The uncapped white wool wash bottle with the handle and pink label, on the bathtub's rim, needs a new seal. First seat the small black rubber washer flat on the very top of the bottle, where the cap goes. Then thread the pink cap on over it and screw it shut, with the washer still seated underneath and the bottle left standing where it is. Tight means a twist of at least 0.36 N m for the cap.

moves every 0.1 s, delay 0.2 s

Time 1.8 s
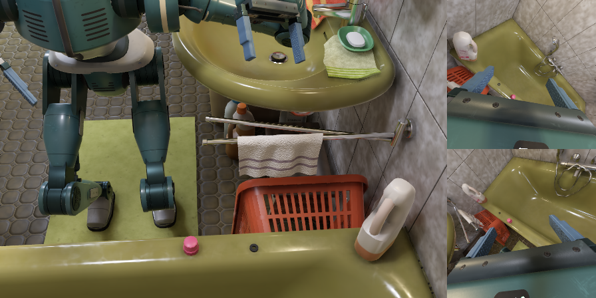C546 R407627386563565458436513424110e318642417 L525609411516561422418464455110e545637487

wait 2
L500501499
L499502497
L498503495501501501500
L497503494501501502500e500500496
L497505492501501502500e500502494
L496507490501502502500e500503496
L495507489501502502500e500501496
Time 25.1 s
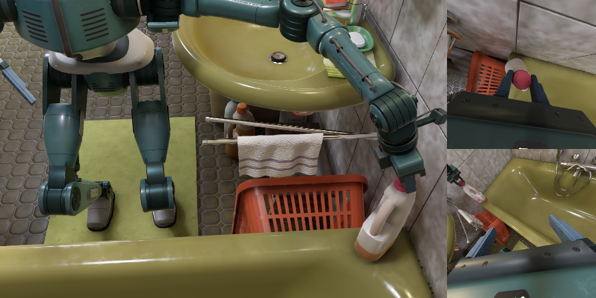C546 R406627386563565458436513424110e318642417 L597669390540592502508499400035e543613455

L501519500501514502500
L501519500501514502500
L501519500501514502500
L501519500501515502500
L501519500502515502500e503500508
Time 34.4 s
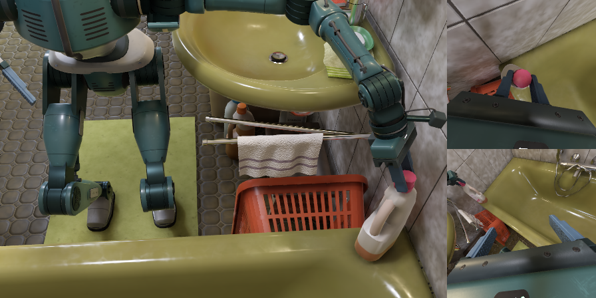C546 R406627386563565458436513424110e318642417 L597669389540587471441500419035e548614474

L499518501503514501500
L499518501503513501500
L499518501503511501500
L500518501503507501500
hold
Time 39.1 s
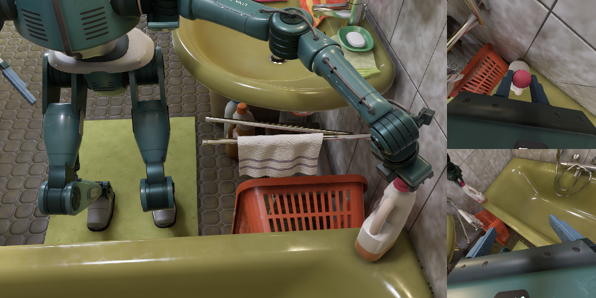C546 R406627386563565458436513424110e318642417 L596669391542587524550500413035e536615442

hold
hold
L502518501500504502500
L501518501500508502500
L501518501500511503500
L501518501501513503500
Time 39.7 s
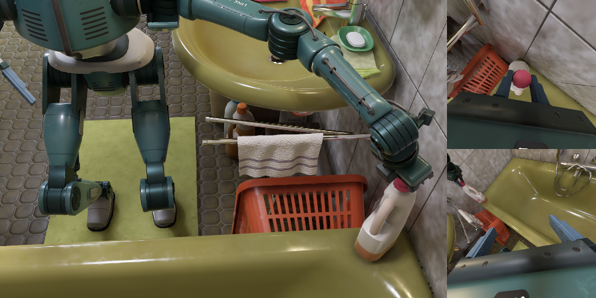C546 R406627386563565458436513424110e318642417 L597669391543587523548500412035e536615442

L501518500501515503500
L501518501501515503500
L501518501501515503500
L501518501501515503500
L501518500501514502500
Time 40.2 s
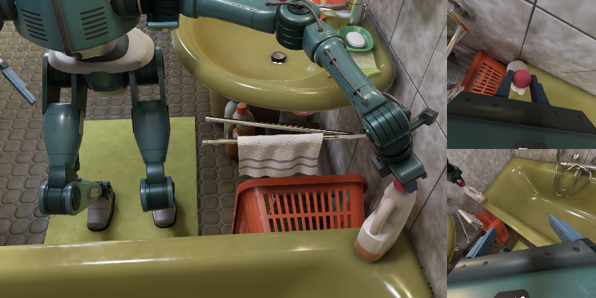C546 R406627386563565458436513424110e318642417 L597669391547587513528500404035e541615451

L501518500501514502500e505499513
L501518501502515503500
L501518501502515503500
L500518501501515503500
L500518501502515502500
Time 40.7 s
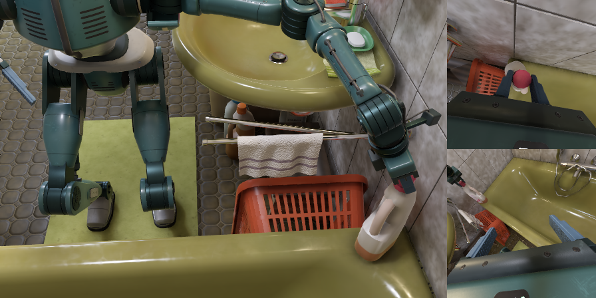C546 R406626386563565458436513424110e318641417 L597669390549587501503500400035e544613458

L500518501502515502500
L500518501502515503500
L500518501502515503500
L500518501502515503500
L500518501502515502500
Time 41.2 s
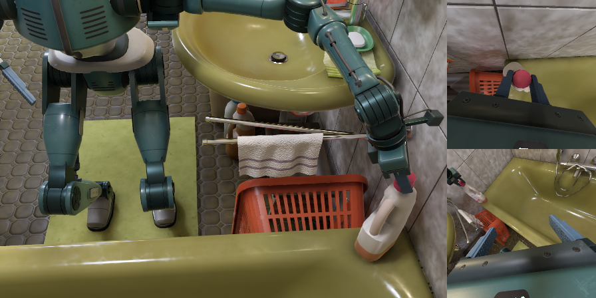C546 R406627386563565458436513424110e318641417 L597669390548587489478500402035e546614465

L499518501503515502500
L499518501503514502500
L499518502503514502500
L499518502503515502500
L499518502504515502500
